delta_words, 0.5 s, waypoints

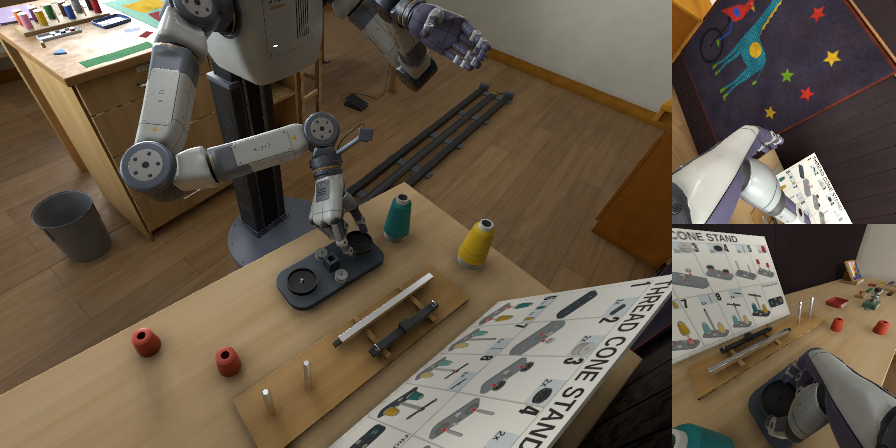R 53 554 482, 53 82 -22, -39 0 -92, 34, tips 15 12 124, 15 77 125, 6 45 63, -10 43 56, -22 41 51. L 225 253 708, -4 2 -100, -97 -22 4, 96, tips 15 12 123, 21 -106 124, 4 -106 125, -13 -107 122, -28 -104 102. Base. Camera 601, 2 73 69, 100 -2 0

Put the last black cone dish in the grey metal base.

R down 4 tipaway 0 close 15t501519498i502483497m500500500r500499500l500500501 L right 0 B500500500
